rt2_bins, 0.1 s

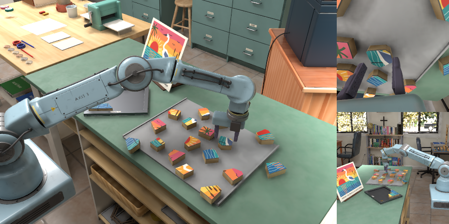R 648 -384 55, 1 0 -100, 45 -89 1, 55. Base. Camera -91 -781 754, 58 56 -59, 69 -73 -1

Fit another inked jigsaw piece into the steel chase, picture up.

0 128 128 125 128 128 128 62 128 128 128
